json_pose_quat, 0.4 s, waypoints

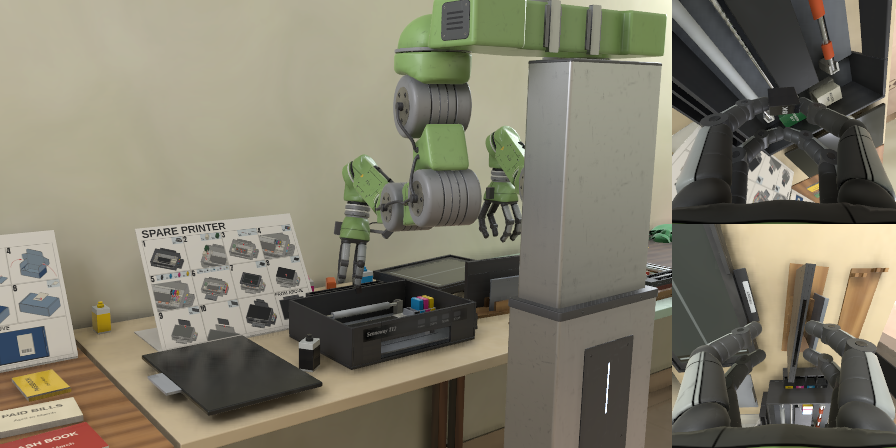R 465 -408 197, 0 0 -100, -100 1 0, 47, tips 19 -32 146, 18 31 147, -18 31 146, -18 -31 146. L 444 117 146, -10 21 -97, -84 50 19, 26, tips 19 20 145, 18 -22 146, -18 -5 141, -18 5 141. Base. Camera -897 1076 567, 81 -56 -17, -57 -82 0
{"right": {"position": [0.465, -0.408, 0.197], "rotation": [0.001, -0.703, 0.711, -0.002], "gripper": 0.047, "thumb": [0.019, -0.032, 0.146], "index": [0.018, 0.031, 0.147], "middle": [-0.018, 0.031, 0.146], "ring": [-0.018, -0.031, 0.146]}, "left": {"position": [0.444, 0.117, 0.146], "rotation": [0.010, -0.485, 0.867, 0.117], "gripper": 0.026, "thumb": [0.019, 0.020, 0.145], "index": [0.018, -0.022, 0.146], "middle": [-0.018, -0.005, 0.141], "ring": [-0.018, 0.005, 0.141]}, "base": [0.000, 0.000, 0.000]}

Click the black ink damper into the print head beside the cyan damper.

{"right": {"index": [0.018, 0.032, 0.147]}, "left": {"position": [0.415, 0.025, 0.144], "rotation": [0.037, -0.623, 0.767, 0.147], "gripper": 0.011, "thumb": [0.018, -0.001, 0.137], "index": [0.017, 0.011, 0.131], "middle": [-0.018, 0.008, 0.133], "ring": [-0.018, -0.010, 0.132]}}
